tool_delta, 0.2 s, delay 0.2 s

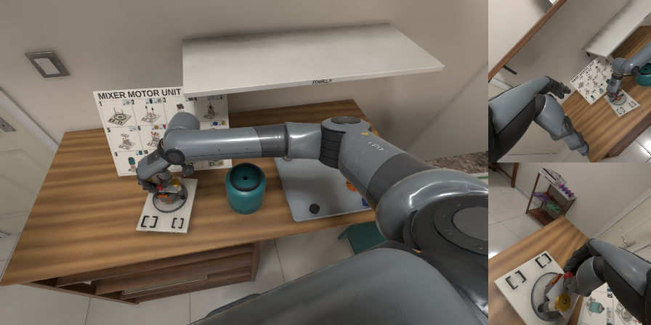R -251 566 331, -5 100 -1, -97 -5 -24, 10, tips 13 34 123, 25 58 124, 6 62 125, -14 43 57. L -423 104 137, -1 100 0, -1 0 -100, 96, tips 17 13 122, 29 -106 123, 6 -107 125, -18 -107 121. Base. Head -20 54. Camera 1590, 0 80 59, 100 0 0

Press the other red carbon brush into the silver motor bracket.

R497500498500500500512t505494501i501510501m500502500r500497508 L499499501 B500500500
